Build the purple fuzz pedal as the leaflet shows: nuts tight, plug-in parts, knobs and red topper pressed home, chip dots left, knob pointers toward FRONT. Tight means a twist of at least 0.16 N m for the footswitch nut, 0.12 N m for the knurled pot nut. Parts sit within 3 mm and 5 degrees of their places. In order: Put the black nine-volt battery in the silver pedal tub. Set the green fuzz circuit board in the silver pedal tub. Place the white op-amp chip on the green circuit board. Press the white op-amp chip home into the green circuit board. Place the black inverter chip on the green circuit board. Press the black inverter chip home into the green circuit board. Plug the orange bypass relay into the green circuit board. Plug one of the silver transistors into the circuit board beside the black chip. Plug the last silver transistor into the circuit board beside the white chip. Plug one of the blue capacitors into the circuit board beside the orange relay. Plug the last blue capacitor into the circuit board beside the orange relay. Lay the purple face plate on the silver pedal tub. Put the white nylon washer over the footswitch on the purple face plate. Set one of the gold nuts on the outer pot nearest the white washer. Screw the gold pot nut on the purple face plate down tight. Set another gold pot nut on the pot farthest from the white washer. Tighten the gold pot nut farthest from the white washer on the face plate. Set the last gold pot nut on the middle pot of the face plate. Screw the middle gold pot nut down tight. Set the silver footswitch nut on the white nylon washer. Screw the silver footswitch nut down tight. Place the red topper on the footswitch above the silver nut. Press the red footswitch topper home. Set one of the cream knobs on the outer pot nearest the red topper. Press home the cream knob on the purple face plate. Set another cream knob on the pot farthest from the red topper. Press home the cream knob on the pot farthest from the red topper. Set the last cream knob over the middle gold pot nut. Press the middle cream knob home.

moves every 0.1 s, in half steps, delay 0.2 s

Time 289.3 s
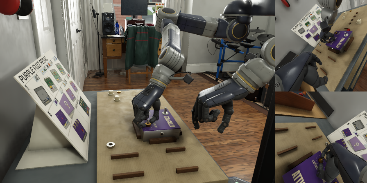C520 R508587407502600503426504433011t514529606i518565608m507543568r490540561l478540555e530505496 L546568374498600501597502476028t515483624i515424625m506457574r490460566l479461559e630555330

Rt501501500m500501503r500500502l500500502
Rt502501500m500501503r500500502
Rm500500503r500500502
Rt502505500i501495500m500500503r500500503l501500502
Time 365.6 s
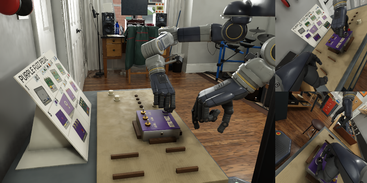C520 R525583430499600502540503408013t517527607i518567608m506543574r490540566l478539560e536526524 L546568374498600501597502476028t515483624i515424625m506457574r490460566l479461559e629556329

R503498503
hold
hold
hold
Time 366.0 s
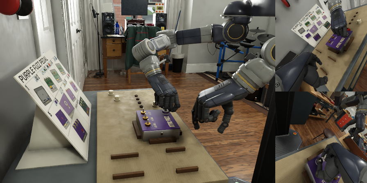C520 R525583430499600502565502424013t517527607i518567608m506543574r490540566l478539560e534528518 L546568374498600501597502476028t515483624i515424625m506457574r490460566l479461559e629556329

R500500503
R500500503
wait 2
R501500501t500504500i500497500
R503502500t500504499i500497499
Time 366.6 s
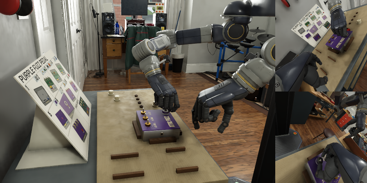C520 R525583430498600502565503424013t517527607i518567608m506543574r490540566l478539560e534528518 L546568374498600501597502476028t515483624i515424625m506457574r490460566l479461559e629556329

Rt501511496i501490496m500500498r500500498l500500498
R501500501t500500499i500498499m499500500r500500499l501500500
Rt501507497i501492497m500500498r500500498l501500499
Rt501512494i502488494m500500497r500500497l500500497
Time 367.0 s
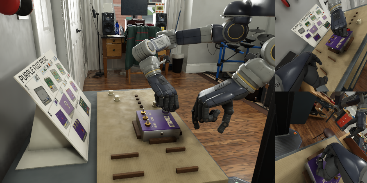C520 R525584430498600502565503424002t518535604i518560605m506543573r490540565l478539559e534528517 L546568374498600501597502476028t515483624i515424625m506457574r490460566l479461559e629556329

Rt501512495i502489495l500500497
Rt500494503i499506503m500500502r500500502l500500502
R501504501500526500500t500492503i499507503m500500502l500499502
R500512503501570501500t500491504i499508504m500500502r500500502l500500502e519496554
